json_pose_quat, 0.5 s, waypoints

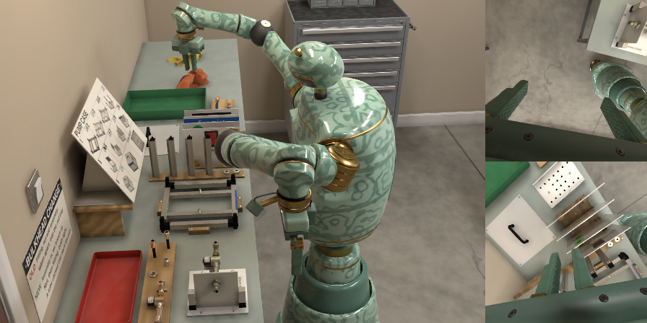R 476 -507 377, -4 -11 -99, -91 41 -1, 18. L 228 578 386, 0 0 -100, 0 -100 0, 110. Base. Camera 361 1513 1187, -3 -85 -52, -100 5 -3
{"right": {"position": [0.476, -0.507, 0.377], "rotation": [0.049, 0.542, -0.838, 0.037], "gripper": 0.018}, "left": {"position": [0.228, 0.578, 0.386], "rotation": [0.000, 1.000, 0.000, -0.002], "gripper": 0.110}, "base": [0.000, 0.000, 0.000]}

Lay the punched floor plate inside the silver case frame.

{"right": {"position": [0.422, -0.614, 0.377], "rotation": [0.056, 0.829, -0.548, 0.095]}, "left": {"position": [0.228, 0.579, 0.386]}}
